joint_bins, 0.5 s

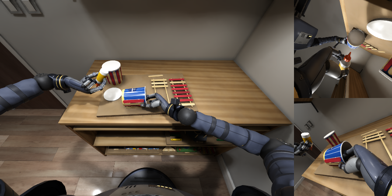R joints 38 44 -67 120 10 -25 116, 466 29 74, 1 93 -38, 100 2 7, 3, tips 15 38 125, 24 56 125, 6 55 126, -10 42 56, -22 42 51. L joints 66 74 -78 97 -9 60 -31, 522 226 192, 64 -75 15, 67 64 38, 29, tips 15 -23 125, 24 -67 125, 6 -69 126, -10 -43 55, -22 -42 50. Torso joints 634. Base. Head 1 50. Camera 127 2 521, 64 1 -77, 2 -100 0

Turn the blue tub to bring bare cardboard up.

129 128 127 128 129 129 127 54 128 121 128 128 134 128 128 136 128 128 127 132 128 127 132 128 128 128 128 128 128 128 39 128 128 128 128 128 128 128 128 128 128 128 128 128 128 128 128 128 128 128 128 128
